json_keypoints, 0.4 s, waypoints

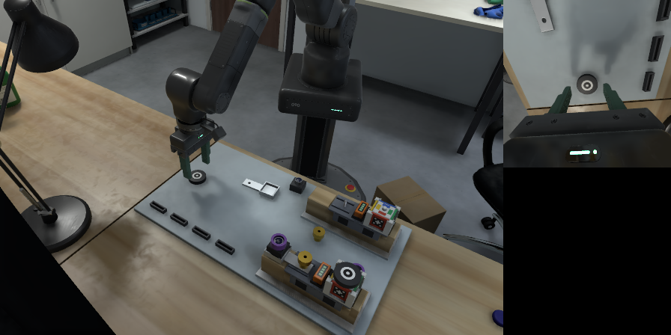R 526 -281 807, 0 0 -100, 93 -38 0, 61. Base. Camera 1187 1 1425, -73 -15 -66, -22 98 2
{"arm": {"points": [526.5, -280.4, 926.5, 488.7, -265.2, 806.6, 563.7, -295.8, 806.5]}, "base": [0.0, 0.0, 0.000]}

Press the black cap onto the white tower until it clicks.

{"arm": {"points": [525.4, -281.9, 894.9, 487.7, -266.8, 775.0, 562.6, -297.4, 774.9]}}
